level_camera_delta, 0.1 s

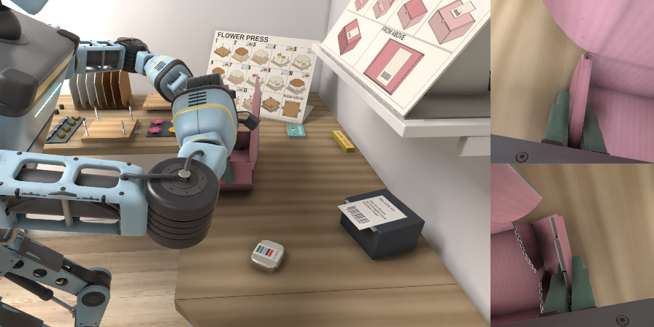R -32 444 658, 20 98 -4, 1 -4 -100, 2. L -13 494 918, 64 77 1, 2 0 -100, 9. Base. Camera 517, 1 53 85, 100 -2 0

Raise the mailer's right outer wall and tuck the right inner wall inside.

R500493517491500500501 L501508502500500496491
